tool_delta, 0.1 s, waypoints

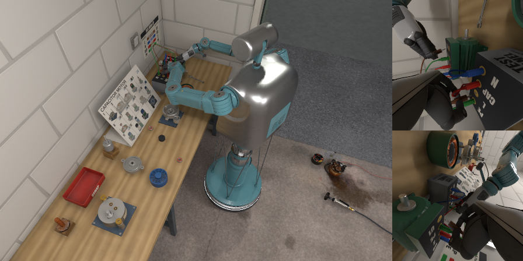R -111 1158 1547, -77 48 41, -47 0 -88, 0, tips 19 37 105, 19 58 107, 6 45 63. L -215 1192 1444, -77 61 17, -21 0 -98, 1, tips 18 -34 107, 19 -55 109, 6 -45 62. Base. Camera 1323, 1 79 61, 100 -2 0

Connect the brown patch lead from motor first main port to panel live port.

R503499501500500500500t501509496i501491495m500501499 L502500502500500500499t501486493i502513492m500500500 B500499500
